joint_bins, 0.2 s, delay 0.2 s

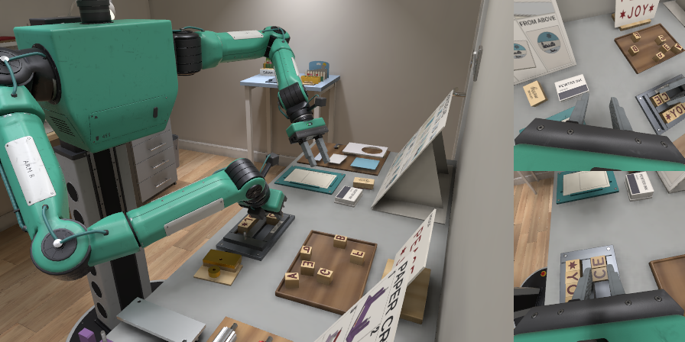R joints 46 12 -67 94 -110 67 -37, 480 153 44, -14 64 -76, 98 22 1, 27. L joints 87 87 -111 131 -134 39 42, 490 362 124, 60 -22 -77, -35 -94 0, 38. Torso joints 674. Base. Camera 1024 -542 562, -59 69 -41, 77 64 -3

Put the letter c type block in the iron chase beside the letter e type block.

128 127 128 126 128 128 128 0 128 128 128 128 128 128 128 88 128 128 128 128
